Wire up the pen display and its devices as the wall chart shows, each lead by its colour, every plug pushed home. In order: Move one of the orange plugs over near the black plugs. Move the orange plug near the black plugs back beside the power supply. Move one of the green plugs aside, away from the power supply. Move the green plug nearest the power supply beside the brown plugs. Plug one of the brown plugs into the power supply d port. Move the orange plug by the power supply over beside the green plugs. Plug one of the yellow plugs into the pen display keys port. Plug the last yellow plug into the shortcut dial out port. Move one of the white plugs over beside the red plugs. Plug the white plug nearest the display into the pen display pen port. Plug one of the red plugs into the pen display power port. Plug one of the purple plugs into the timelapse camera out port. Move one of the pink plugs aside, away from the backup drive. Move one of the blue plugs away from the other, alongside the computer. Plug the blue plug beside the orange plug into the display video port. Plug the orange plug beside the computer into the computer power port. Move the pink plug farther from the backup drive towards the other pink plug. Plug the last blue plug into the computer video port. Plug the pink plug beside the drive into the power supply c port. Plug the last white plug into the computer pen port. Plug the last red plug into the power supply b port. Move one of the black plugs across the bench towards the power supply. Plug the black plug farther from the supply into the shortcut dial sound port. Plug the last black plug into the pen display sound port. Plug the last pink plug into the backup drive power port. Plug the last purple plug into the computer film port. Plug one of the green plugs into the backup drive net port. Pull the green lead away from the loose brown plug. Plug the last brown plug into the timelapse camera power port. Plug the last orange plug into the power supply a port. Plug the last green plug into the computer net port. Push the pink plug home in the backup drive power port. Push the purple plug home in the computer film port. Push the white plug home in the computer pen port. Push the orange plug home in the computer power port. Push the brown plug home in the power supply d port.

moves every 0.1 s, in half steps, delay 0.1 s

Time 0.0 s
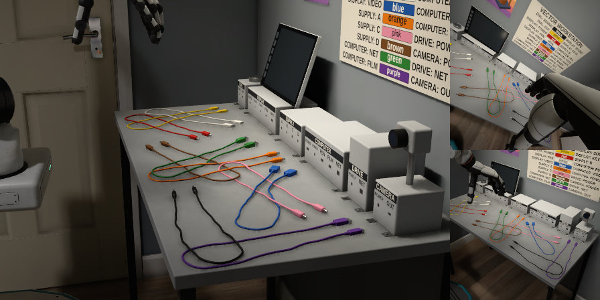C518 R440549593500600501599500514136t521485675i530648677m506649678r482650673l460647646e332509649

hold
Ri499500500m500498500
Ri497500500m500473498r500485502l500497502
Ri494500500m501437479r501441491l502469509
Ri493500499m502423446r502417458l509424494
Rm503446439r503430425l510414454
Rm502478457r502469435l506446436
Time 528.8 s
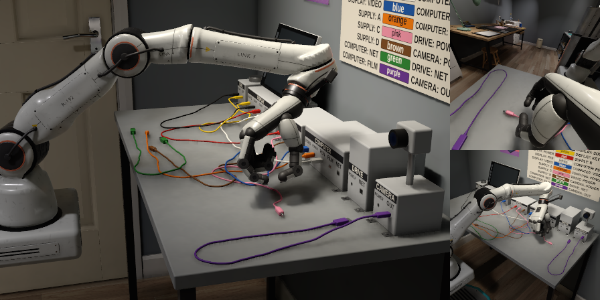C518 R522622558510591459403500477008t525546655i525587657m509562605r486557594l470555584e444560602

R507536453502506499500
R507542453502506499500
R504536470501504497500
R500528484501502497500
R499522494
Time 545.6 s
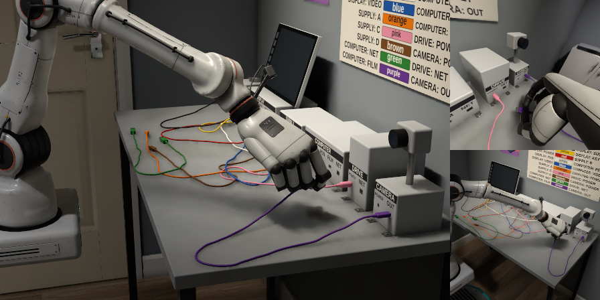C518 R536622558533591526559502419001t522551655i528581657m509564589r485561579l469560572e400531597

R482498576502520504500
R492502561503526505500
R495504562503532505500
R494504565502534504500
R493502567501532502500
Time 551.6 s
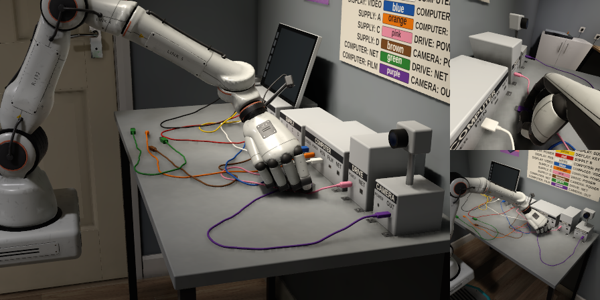C518 R541635585541591510519502402000t524552654i526583656m509562598r486557587l470557579e411534607

Rm500500496r500501496l500501497
R499498503503502501500m500500496r499501496l500501497
R507474517507508501500m500500496r499501496l500501497
R516450530514514501500t503518491i504481490m500500496r499501497l500501497
R523452531513512502500t502515493i503484492m500501497r500501497l500501497
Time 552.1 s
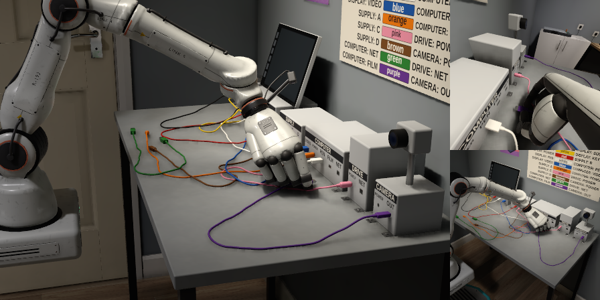C518 R543630588542590512513507401000t525552654i528582657m509562591r486558581l469558574e412534608

R528474522507506501500t502517492i501483490m500502498r500502498l500501498
R526492511503502501500t502520490i498481489
R519496506t503520490i502480488m500501499r499502499
R508498502t502519491i500481489r499502499
R500498500t502515493i500484491
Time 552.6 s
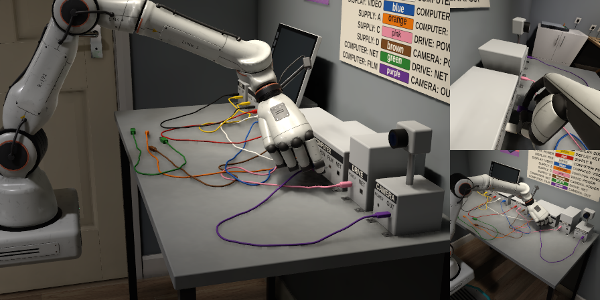C518 R549627591541590514510510401000t524552654i525582657m509564589r485560579l469559572e417537609

Rt502514493m500500499
Rt501510496i502489494r500501499l500501499
Rt501509496l500500499
Ri501490495
R500496500l501499500
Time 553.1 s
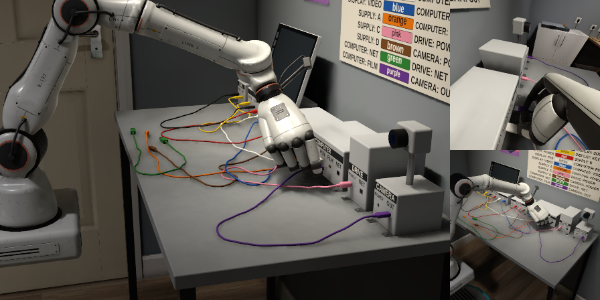C518 R549627591541590514510511401000t524552654i525582657m509564588r486562578l468560571e416537609

R503496501
R504496503
R504496503
hold
hold
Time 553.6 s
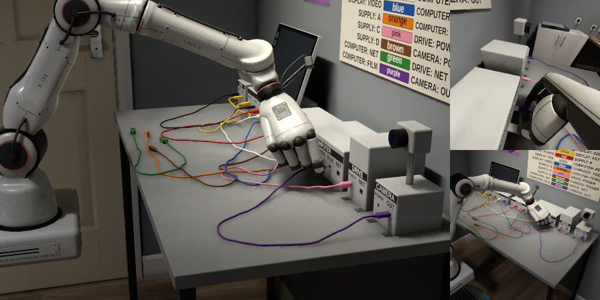C518 R550626592541590514510511401000t524552654i525582657m509564588r486562578l468559571e417537609

hold
R505498502
R513496502t500509496i502489494m500500501r500500501l501500501
hold
Rt501510496i503488494
R501498502t502512494i503486492
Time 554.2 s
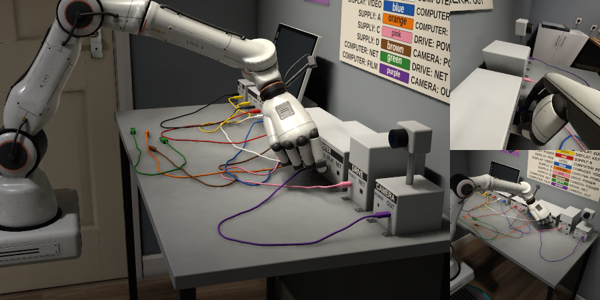C518 R551626592541590514510511401000t522552654i526583657m509564589r486561579l469559572e419538609

Rt502514494i503484491
Rt502517492i503481489
R502498504t503519491i504479488
R504498503t503520490i505478487
hold
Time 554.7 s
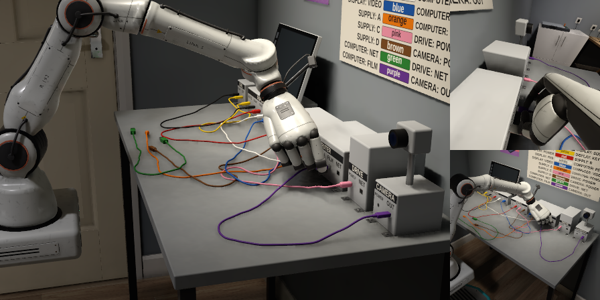C518 R552626592541590514510511401000t522552654i525583657m509564589r486561579l469559572e419538609

R504498503t503519490
hold
hold
R505498504
R507498505
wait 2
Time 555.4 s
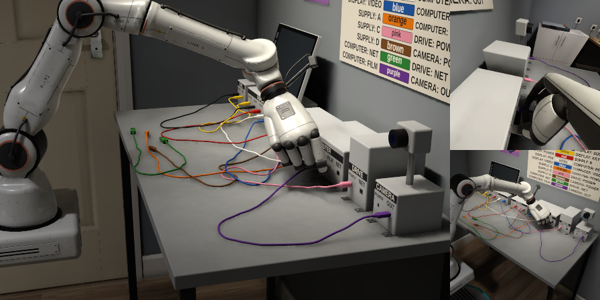C518 R552626592541590514510511401000t522553654i525583657m509564589r486561579l469559572e419538609

hold
R507498505
R510498506
R510498506
hold
Rt504518492i505478486
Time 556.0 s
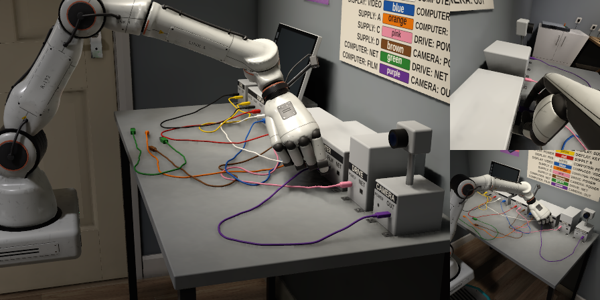C518 R553626592541590514510511401000t520553653i525583657m509564589r486561579l469559572e420539609

hold
R508496507
R511496508
R514498509
R514498509
Rt508519491i505479488
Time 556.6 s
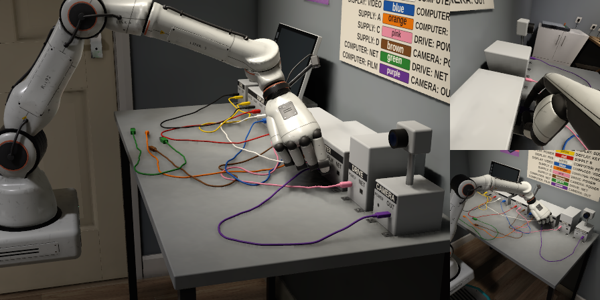C518 R553626592541590514510511401000t519553653i525583657m509564589r486561579l469559572e421539609

hold
hold
hold
R507496505
R510496506
hold
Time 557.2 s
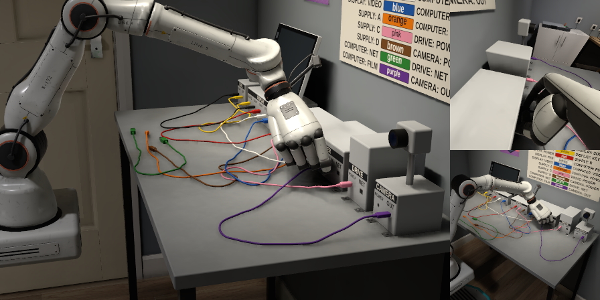C518 R554626593541590514510511401000t520553653i525583657m509564589r486561579l469559572e421540609

hold
R505498504t506517492i504481489
R500498500t503508497i502491496
R498500501t500499500i500499500
Ri500501500
R501500502t500498500i500502500
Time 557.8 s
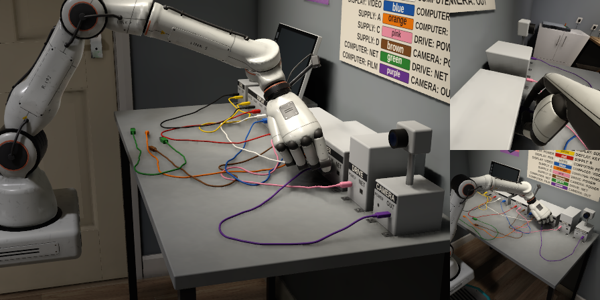C518 R554626593541590514510511401001t520552653i525584658m509564589r486561579l469559572e421539609

Rt500498500i500502500
Rt500496500i499503499
Rt502493501i499505499m500498507r500497504l501498505
Rt504492501i500503499m500497510r500498504l500498504
Rt505492502m500498511r500497509l501497508
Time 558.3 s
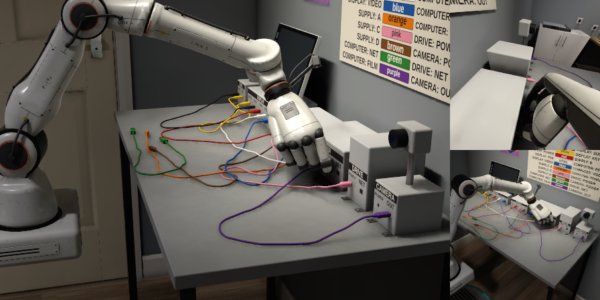C518 R554626593541590514511511401007t521547653i525589657m509562593r486560582l469558575e421539609

Rt504494502i500499500m499500509r500499506l501499505
Rt503496502l501500504
Rr500500503l501500502
Rt500499501m500500502r500500503l500500502
R490488499r500500503l500500503
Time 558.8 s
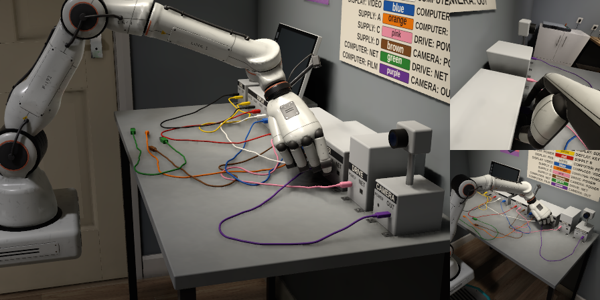C518 R554626593541590514511511401013t526541655i525590657m509561604r486558590l470556582e421539609

R465458494495504498500t499500501r500500503l500500502
R436432491487504498500t499502500m500501501r500499502
R411436503486496499500t498503499l501499501
R404460520487484500500t499503499
R416480550491466500500
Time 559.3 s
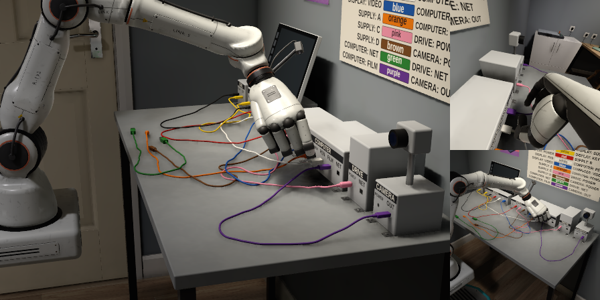C518 R539615592542590508512503401011t525543655i525590657m509562605r486557594l470555585e401531609

R429490575496452500500
R435494585501444502500
R437494586501442502500
R438492588501442502500
R437494591501442502500
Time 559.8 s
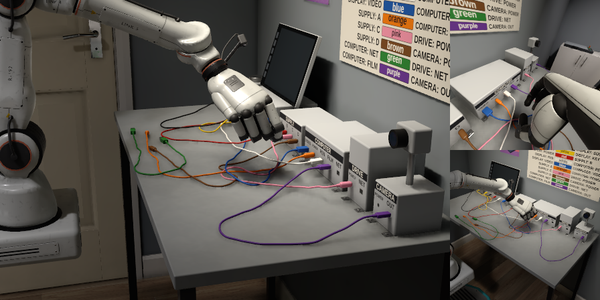C518 R520613614536591523556499417010t525544655i525589657m509562605r486557594l470555585e376527606

R439494590503442501500
R447494579504448503500
R469494544503470501500
R491496514503488501500
hold
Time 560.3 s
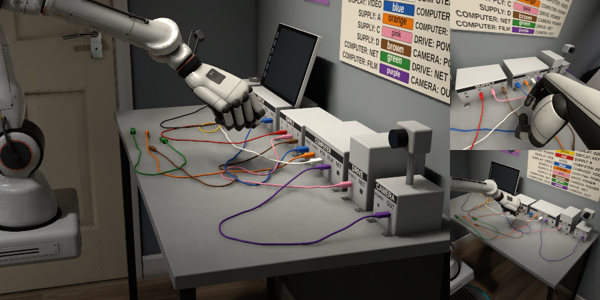C518 R507612632524591534584498445010t525544655i525589657m509562605r486557594l470555585e365528604

hold
B498500500
B488497500
B473493500
B462490501
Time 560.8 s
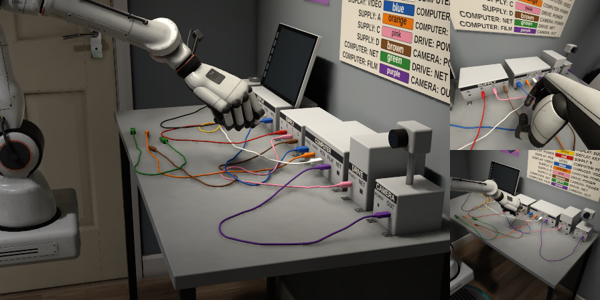C518 R504612631523591535584500446010t525544655i525589657m509562605r486557594l470555585e360527601

B460490501
B467492500
B482496500
hold
R504502503
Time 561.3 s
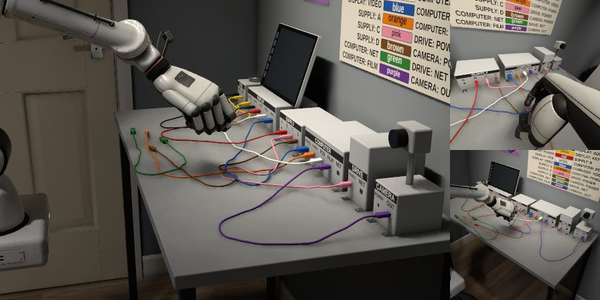C518 R489612623524590535584499446010t525544655i525589657m509562605r486557594l470555585e347527595

hold
hold
R477506533500478500500
R455514568500458500500
R447514579500450500500
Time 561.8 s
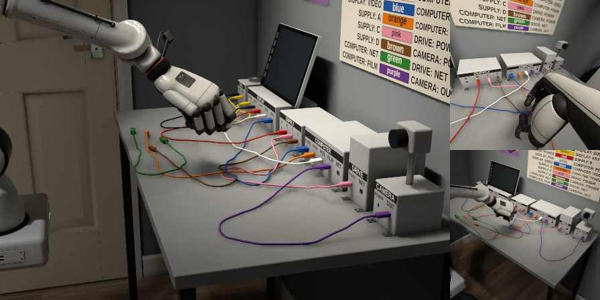C518 R486613629519591537590500455010t525544655i525589657m509562605r486557594l470555585e345528594

R450508575503450501500
R450506575503450501500
R450504575503452501500
R450506575503452501500
R449514578504450503500
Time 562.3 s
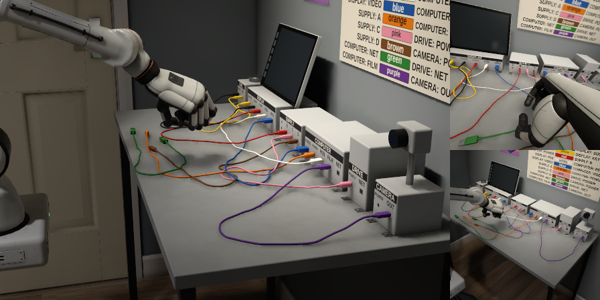C518 R471616649501591541600499498010t525544655i525589657m509562605r486557594l470555585e343528593

R455520572504454503500
R462520557505464502500
R471518543504472500500
R479514532503480501500
R487508518503488501500
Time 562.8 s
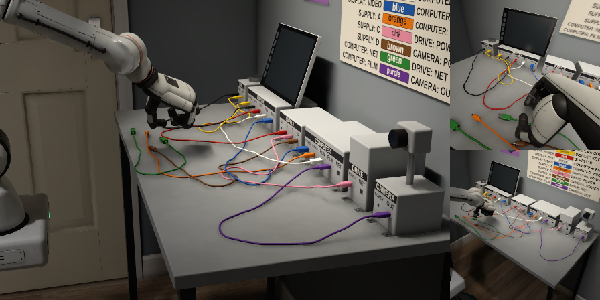C518 R460621665487591539594500533010t525544655i525589657m509562605r486557594l470555585e348527594

R493502508
hold
hold
hold
hold
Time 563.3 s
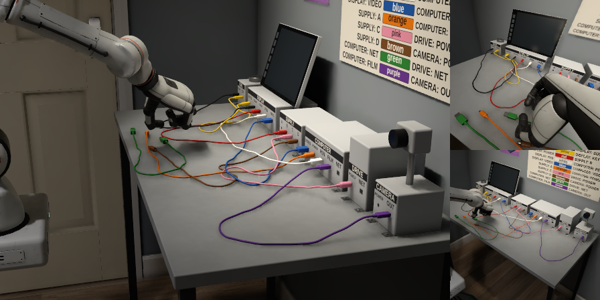C518 R459622667485591539593500536010t525544655i525589657m509562605r486557594l470555585e349527594

hold
R501500497
hold
hold
R496502502
R489520517499498503500
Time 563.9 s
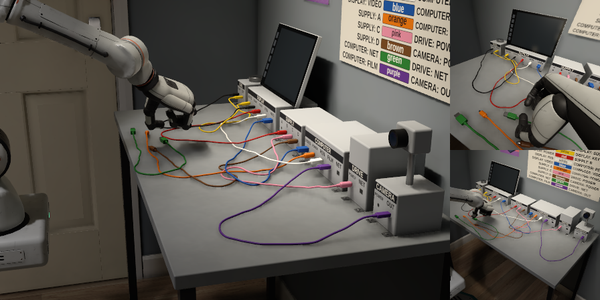C518 R459622667485591539593500536010t525544655i525589657m509562605r486557594l470555585e349527594

R481540533498498505500
R484544529497498504500
R490536519
R495530507500500500500
R498524501
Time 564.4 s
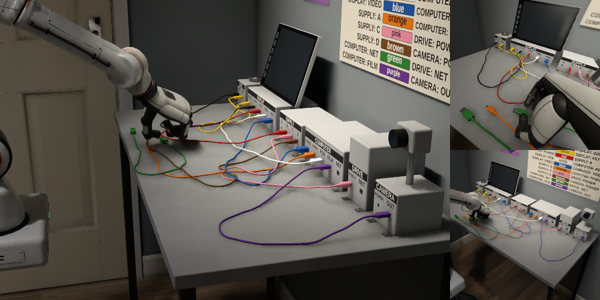C518 R455633673482591537593503538010t525544655i525589657m509562605r486557594l470555585e355527596

R499516498
R499512498
hold
R499504498
Rt500499500
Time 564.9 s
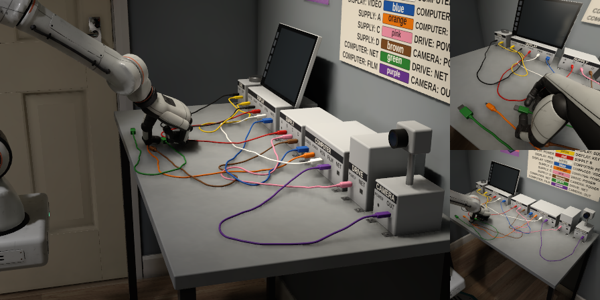C518 R455635673482591538593502537010t525544655i525589656m509562605r486557594l470555585e356527596

Rt500502499i500498499m500500498r500500499l500501498
Rt500504498i500496498m500499495r500500496l501500496
Rt500507497i501493497l501501496
Rt501513495i502488495m500500495r500500496l501501496
Rt502518493i503484493m500500495r500500496l501501496
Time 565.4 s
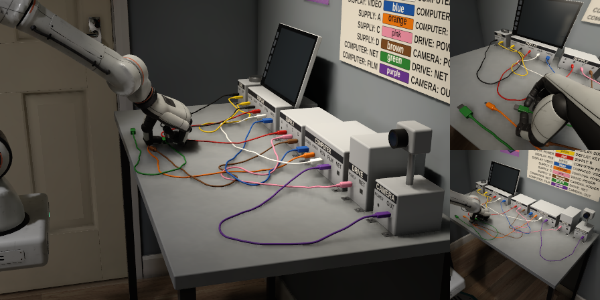C518 R455636673482591538593503537000t525550652i526583653m509561600r486557589l470556580e356527596

Rt501514495i502487495m500500496r500500496
Rt501510497i502490497m500500496r500501496l500501497
Rt501511496i502489496m500500496r500501496l500501497
Rt502514494i503486494m500500496r500501496l500501497
Rt502517492i503484492m500501496r499501496l500501497
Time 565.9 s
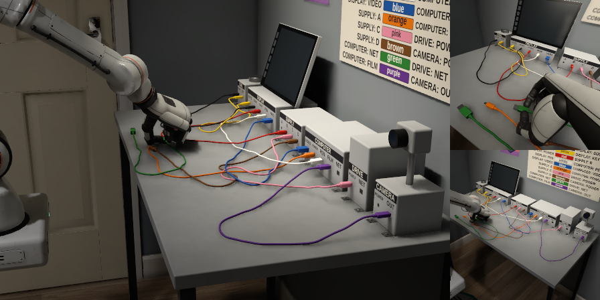C518 R455635673482591538593503537000t525551653i526582655m509561593r486558583l470558575e356527596

Rt502519491i503482491
R499494503500502500500t502520491i503481490m500502498r499502498l500501498
R503472505500512500500m500502498l500501499
R507456510500522500500t502519491i504482490r500502499
R508464511500524500500t503520490i504481489r500502499
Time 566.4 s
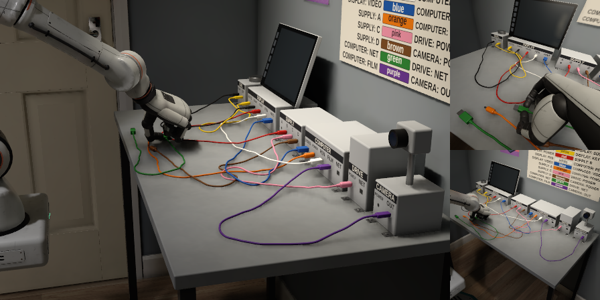C518 R456630674485591539596503529000t525551654i526582656m509564589r486560580l469559572e353527595

R508482511500524500500i504480489
R507492510500524500500
R506492511500524500500
R507492512500524500500
R508494511500524500500
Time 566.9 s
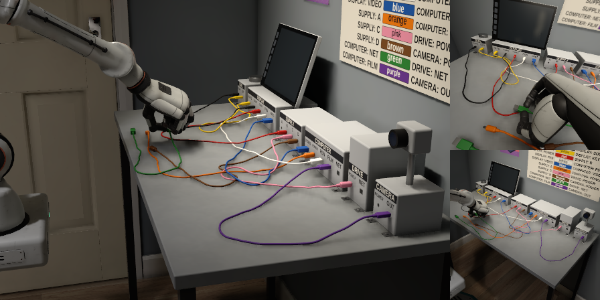C518 R459627677494591542600503507000t524552654i525582657m509564589r486561579l469560572e351527593

R508494511500524500500
R508492511499524498500
R508492511499526498500
R510492510500530500500
R513492511500536500500
